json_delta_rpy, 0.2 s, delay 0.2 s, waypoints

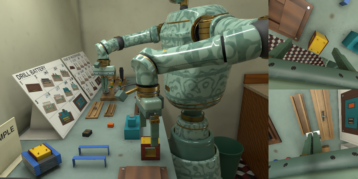R 473 -100 912, 5 7 -100, 97 -24 3, 3. L 379 400 901, 0 0 -100, 0 -100 0, 110. Base. Camera 528 911 1198, -20 -94 -29, -97 22 -3

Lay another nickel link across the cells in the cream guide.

{"right": {"position": {"x": -86.6, "y": 53.3, "z": 0.9}, "rotation": {"roll": -10.3, "pitch": 3.6, "yaw": -1.0}, "grip": 0.00}, "left": {"position": {"x": 0.2, "y": 0.0, "z": -0.8}}}
